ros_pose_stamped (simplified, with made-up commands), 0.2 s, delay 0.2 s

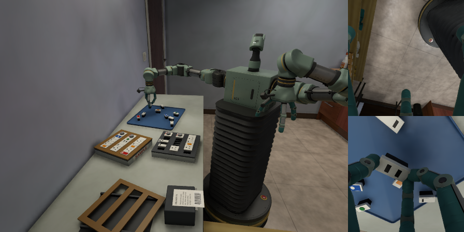R 305 -672 95, 1 0 -100, -76 -65 -1, 28, tips 0 -48 148, 6 7 145, -6 7 145. L 355 278 295, 0 0 -100, 0 -100 0, 142, tips 0 82 147, 71 -41 147, -71 -41 147. Base. Camera 1161 496 658, -62 -65 -43, -72 70 -1
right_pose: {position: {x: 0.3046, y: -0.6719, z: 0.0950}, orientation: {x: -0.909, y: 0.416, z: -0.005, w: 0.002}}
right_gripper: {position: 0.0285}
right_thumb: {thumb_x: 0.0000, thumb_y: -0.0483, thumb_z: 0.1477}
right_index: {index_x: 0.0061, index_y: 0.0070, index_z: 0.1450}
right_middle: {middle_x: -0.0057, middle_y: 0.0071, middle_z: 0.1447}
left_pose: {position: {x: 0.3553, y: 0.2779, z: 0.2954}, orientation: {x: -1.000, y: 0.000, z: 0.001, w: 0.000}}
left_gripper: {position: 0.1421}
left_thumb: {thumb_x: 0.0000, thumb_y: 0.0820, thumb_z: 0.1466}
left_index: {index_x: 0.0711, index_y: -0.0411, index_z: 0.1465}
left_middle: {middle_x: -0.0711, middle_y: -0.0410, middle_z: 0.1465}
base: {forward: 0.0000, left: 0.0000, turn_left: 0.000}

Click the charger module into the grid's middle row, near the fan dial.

right_pose: {position: {x: 0.3498, y: -0.5638, z: 0.0977}, orientation: {x: -0.964, y: 0.266, z: -0.003, w: 0.006}}
right_gripper: {position: 0.0139}
right_thumb: {thumb_x: 0.0000, thumb_y: -0.0269, thumb_z: 0.1437}
right_index: {index_x: -0.0047, index_y: -0.0041, index_z: 0.1362}
right_middle: {middle_x: 0.0045, middle_y: -0.0037, middle_z: 0.1369}
left_pose: {position: {x: 0.3556, y: 0.2778, z: 0.2954}, orientation: {x: -1.000, y: 0.000, z: 0.001, w: -0.001}}
